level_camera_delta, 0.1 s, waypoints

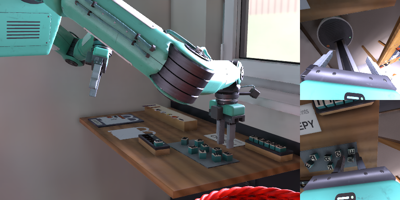R 223 334 1053, 0 100 1, 45 1 -89, 34. L -181 185 1141, -21 89 -40, 16 -37 -92, 110. Camera 393, 0 19 98, 100 1 0

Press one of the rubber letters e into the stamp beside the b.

R506506498500505499500 L499499500
